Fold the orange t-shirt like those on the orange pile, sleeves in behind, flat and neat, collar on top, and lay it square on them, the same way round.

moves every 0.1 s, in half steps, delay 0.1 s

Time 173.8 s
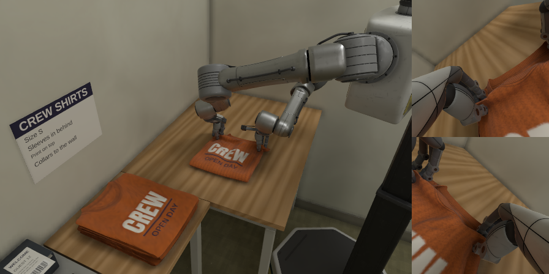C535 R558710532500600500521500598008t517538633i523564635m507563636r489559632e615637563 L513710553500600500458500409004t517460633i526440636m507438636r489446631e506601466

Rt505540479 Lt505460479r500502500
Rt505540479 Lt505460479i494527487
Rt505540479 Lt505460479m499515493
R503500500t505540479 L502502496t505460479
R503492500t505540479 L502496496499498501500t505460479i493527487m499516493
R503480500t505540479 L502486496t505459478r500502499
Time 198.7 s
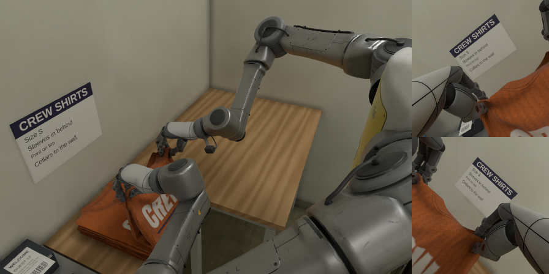C535 R465657450459590518411457514006t516537635i526559636m511560637r488554631e554578498 L444657404459589518582545465000t517457634i526441637m503444636r489449631e480620297

R479520508502498504500t507547475m495482491e488518488 L479518508503500505500t506460477
R479520508503500505500t507547475 L479520508t506460477
R480518510t507547475 L479520508502500504500t506460477
R480520510502500504500t507547475i494473487 L480520510502500504500t506460477
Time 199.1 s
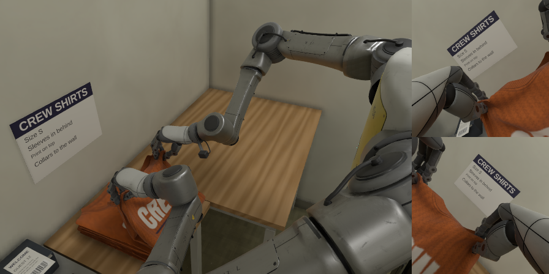C535 R460661452457588519412454513006t516537635i526559636m511560637r488554630e553582496 L439661406457588519581547465000t517457634i526441637m503444636r489449631e481622299

R480520510503498505500t507547475 L480520510502500504500t506460477
R480518510t507547475 L479518508503500505500t506460477
R480518510502500504500t507547475e489520487 L479518508503500505500t506460477e501506515
R479520508503500505500t507547475i495472486e488522486 L481518507503500505500t506460477e501506515
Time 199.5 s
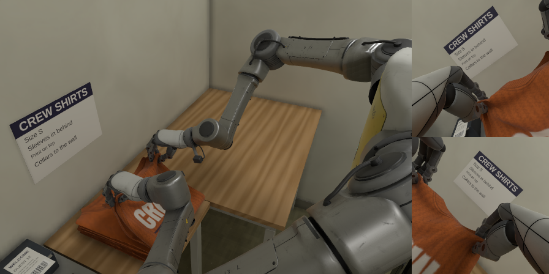C535 R455666455454587520413452512006t516537635i525560637m510560637r489554630e551587494 L434666408454587520580550466000t517456634i526441637m503444636r489449631e482624301

R479520508501500506500t507547475e491526487 L479520508t506460477e502508517
R479518508501500506500t507547475e491526487 L479520508502500504500t506460477e504510518
R482516509503500505500t507547475m495481491 L482518509503500505500t506460477e504510518
R482518509t507547475 L482518509503500505500t506460477
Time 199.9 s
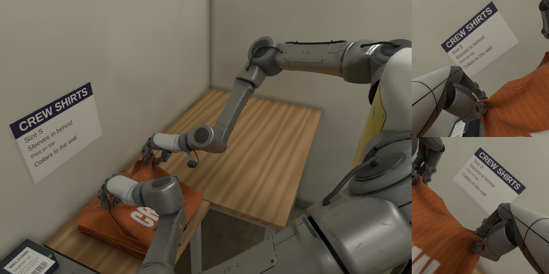C535 R450670456451585521415448512006t516537635i525560637m510561637r489554630e550591492 L429670410452585521578553466000t517456634i526441637m503444636r489449631e483625304

R482518509502500504500t507547475 L481518507t506460477
R484514508t507547475m498481490 L483516506502500504500t506460477
R486514507502500504500t507547475 L486514507502500504500t506460477
R487512506t507547475 L487510506t506460477
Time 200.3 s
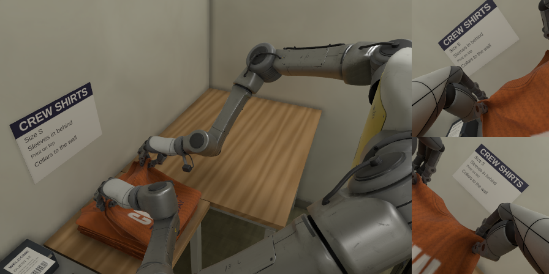C535 R445674459450584522416447512006t516537635i525560637m503560638r489553630e549596489 L425675412449583522577555467000t517456634i526441637m503444636r489449631e483628307

R489510505t507547475 L489508505501500502500t506460477
R491508504501500502500t507547475 L491508504t506460477
R495506503t507547475 L494506501501500502500t506460477
R496504502499500503500t507547475 L496502502t506460477
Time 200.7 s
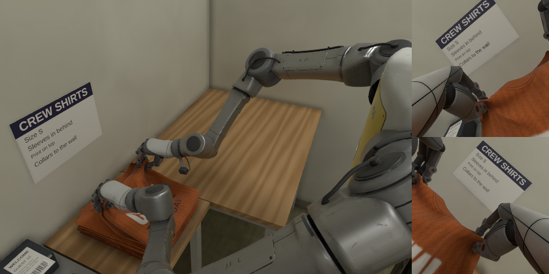C535 R443677460449583522417446511006t516537635i525560637m501559637r488551629e548598488 L422677413449583522576556467000t517456634i526441637m503444636r489449631e484628309

Rt507547475 L498500501t506460477
R500498500501500502500t507547475 L500498500501498502500t506460477
Rt507547475 Lt506460477
Rt507547475 Lt506460477
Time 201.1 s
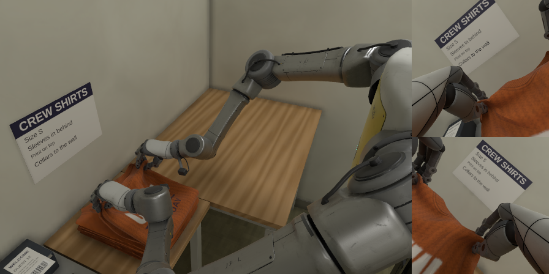C535 R442678460448582522417445511006t516537635i525560637m501559637r488551629e548599488 L421678414448582522576557468000t517456634i526441637m503444636r489449631e484629310

Rt507547475 Lt506460477
Rt507547475 Lt506460477
Rt507547475 Lt506460477
Rt507547475 Lt506460477
Rt507547475 Lt506460477
Rt507547475 Lt506460477
Rt507547475 Lt506460477
Rt507547475 Lt506460477
Rt507547475 Lt506460477
Rt507547475 Lt506460477
Rt507547475 Lt506460477
Rt507547475 Lt506460477
Rt507547475 Lt506460477
Rt507547475 Lt506460477
Rt507547475 Lt506460477
Rt507547475 Lt506460477
Rt507547475 Lt506460477
Rt507547475 Lt506460477
Rt507547475 Lt506460477
Rt507547475 Lt506460477
Rt507547475 Lt506460477
Rt507547475 Lt506460477
Rt507547475 Lt506460477
Rt507547475 Lt506460477
Rt507547475 Lt506460477
Rt507547475 Lt506460477
Rt507547475 Lt506460477
Rt507547475 Lt506460477
Rt507547475 Lt506460477
Rt507547475 Lt506460477
Rt507547475 Lt506460477
Rt507547475 Lt506460477
Rt507547475 Lt506460477
Rt507547475 Lt506460477
Rt507547475 Lt506460477
Rt507547475 Lt506460477
R502500499t507547475 L500500500t506460477
R498502501t507547475 L498504501t506460477
R496506502t507547475 L496506502t506460477
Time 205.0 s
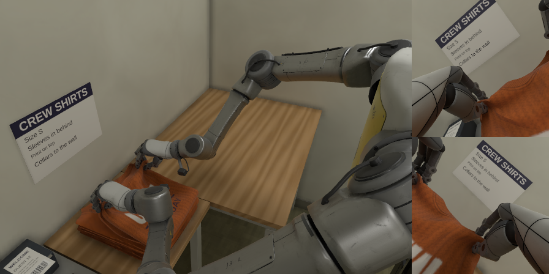C535 R442678460448582522417445511006t516537635i525560637m501559637r488551629e548600487 L421678414448582522576557468000t517456634i526441637m503444636r489449631e484629310

R495506503t507547475e493504490 L496506502t506460477
R495506503t507547475 L496506502t506460477
R496506502t507547475 L495506503t506460477
R499508503t507547475 L495506503500502500500t506460477e496496511
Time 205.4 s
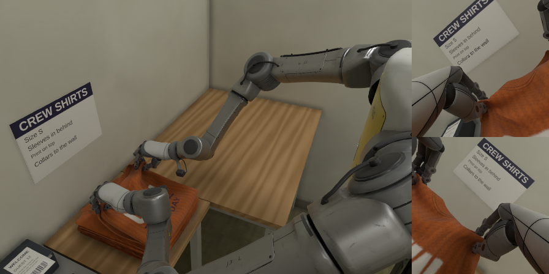C535 R440680461448582522417445511006t516537635i525560637m501559637r488551629e547601486 L420680414448582522576557468000t517456634i526441637m503444636r489449631e485630311

R496506502t507547475 L496506502t506460477e496496511
R496508502t507547475 L496506500t506460477
R496508502500502500500t507547475 L498508501t506460477
R498508501t507547475 L498508501t506460477
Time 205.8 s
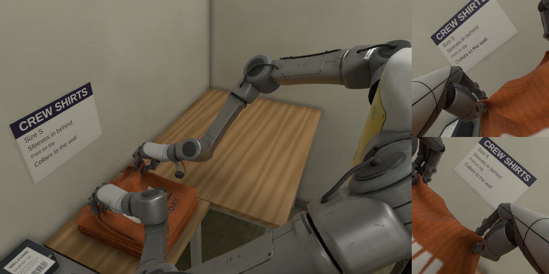C535 R439682461448582522417445511006t516537635i525560637m501559637r488551629e547602485 L418682415448582523575557467000t517456634i526441637m503444636r489449631e484629312

R500508500t507547475 L498508501t506460477
R503508501t507547475 L500508500t506460477
R502508499t507547475 L502508499t506460477
R500508500t507547475 L500508500t506460477
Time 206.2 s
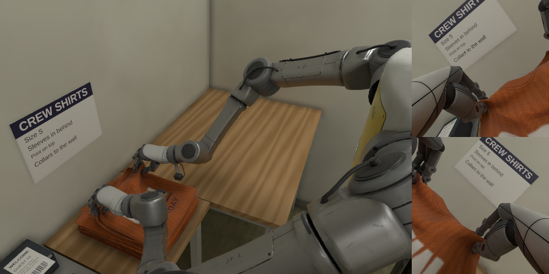C535 R439684461448583522417445512006t516537635i525560637m501559637r488551629e547604484 L418684415448582523576557467000t517456634i526441637m503444636r489449631e485631314

R500510500499500498500t507547475 L500510500499500498500t506460477
R502510499t507547475 L502510499t506460477
R502508499499500498500t507547475 L504508498499500498500t506460477
R503508501499500498500t507547475 L502508499499500498500t506460477
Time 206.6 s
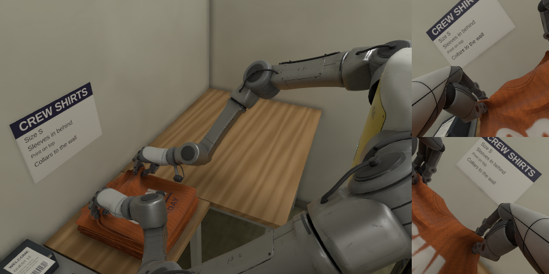C535 R438687461449583522417446512006t516537635i525560637m501559637r488551629e547606483 L418687415449583522576555467000t517456634i526441637m503444636r489449631e486632314

R503508501498500496500t507547475e493504490 L502508499499500498500t506460477
R504510498t507547475e493502490 L502510499498500496500t506460477
R504508498498500496500t507547475 L502508499t506460477
R504508498497500495500t507547475 L502508499499500494500t506460477
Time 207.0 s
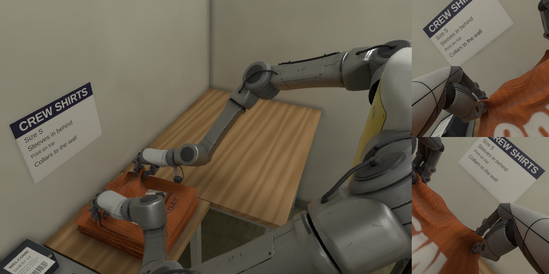C535 R439689461451584521416448512006t516537635i525560637m501559637r488551629e546606482 L418689415451584522577554466000t517456634i526441637m503444636r489449631e486632315

R500504500495500489500t507547475 L502506499497500488500t506460477
R500504500495500485500t507547475 L502504499493500486500t506460477
R500502500495500485500t507548475 L502502499493500486500t506460477
R502502499493500486500t507548475 L502502499493500486500t506460477e486480513
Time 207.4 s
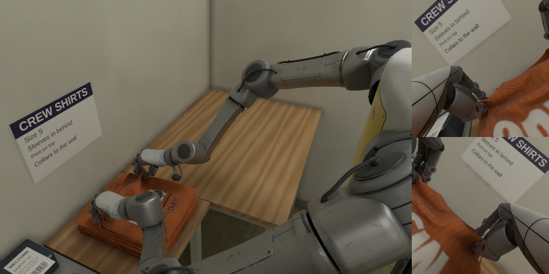C535 R438691462459590518411457514006t516537635i525560637m501558637r489551629e545604482 L418691415459589519582545464000t517457634i526441637m503444636r489449631e485630316

R502502499493500486500t507548475 L500502500493498486500t506460477
R502500499494500483500t507548475 L500502500492498484500t506460477
R502500499494500483500t507548475 L502502499492500484500t506460477
R500500500495502485500t507548475 L500500500492500484500t506460477
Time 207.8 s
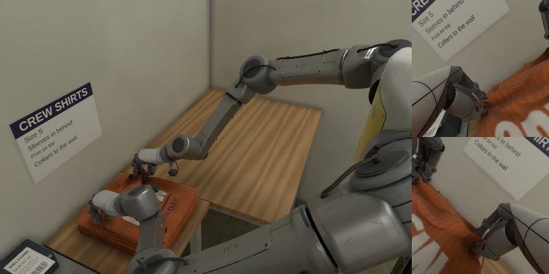C535 R439692461470594513407468516006t516537635i525560637m501558637r489551629e542600481 L418692415469594514586534463000t517457634i526441637m503444636r489449631e482626318

R500500500495502485500t507548474 L500502500492500484500t506460477
R500500500494500483500t507548474 L500502500492500484500t506460477
R501500502494500483500t507548474 L501502497492500484500t506460477
R501502502494500483500t507548474 L500500500492500484500t506460477
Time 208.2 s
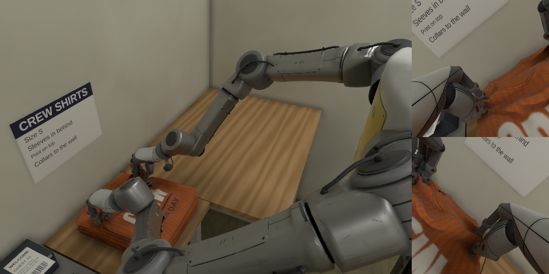C535 R439693461481598508404480518006t516536636i525559637m501558637r489550629e539595479 L418692415481598509590521461000t517457634i526441637m503444636r489449631e480622320

R500500500494500483500t507548474 L500502500492500484500t506460477
R500502500492500484500t507548474 L500502500492500484500t506460477e488474526
R501500502492500484500t507548474 L500502500493500486500t506459477
R503500501495500485500t507548474 L500502500494500487500t506459477
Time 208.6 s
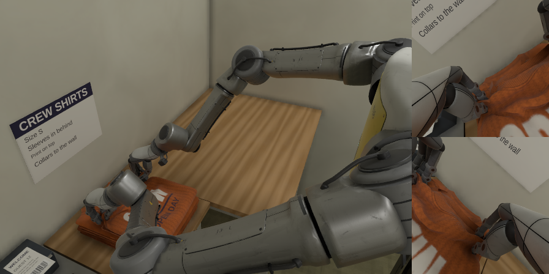C535 R438693461492600503402492518006t516536636i525559636m501558636r489550628e535589475 L418693415491600504591509460000t517457634i526441637m503444635r489449631e477617323

R502502499497500488500t507549474 L502502499494500487500t506459477
R502500499498502492500t507549474e485498478 L501502497496500491500t506459477
R504500500498500492500t507549474 L502502499496500493500t506459477
R504500500t507549474 Lt506459477
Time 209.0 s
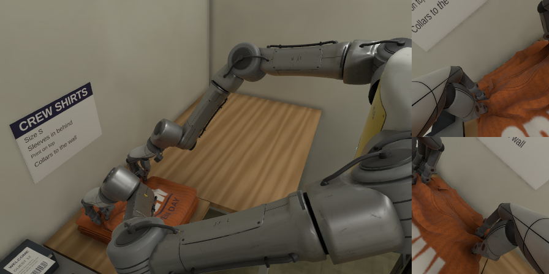C535 R438693461499600500402499519006t516536636i525559636m501557636r489550628e532587472 L418693415498600501592502460000t517457634i526441637m503444635r489449631e476615326

Rt507549474 Lt506459477
Rt507549474 Lt506459477
Rt507549474 Lt506459477
Rt507549474 Lt506459477
Rt507549474 Lt506459477
Rt507549474 Lt506459477
Rt507549474 Lt506459477
Rt507549474 Lt506459477
Rt507549474 Lt506459477
Rt507549474 Lt506459477
Rt507549474 Lt506459477
Rt507549474 Lt506459477i492531485
Rt507549474 Lt506459477
R506504499t507549474 Lt506459477
Rt507549474 L504500498t506459476
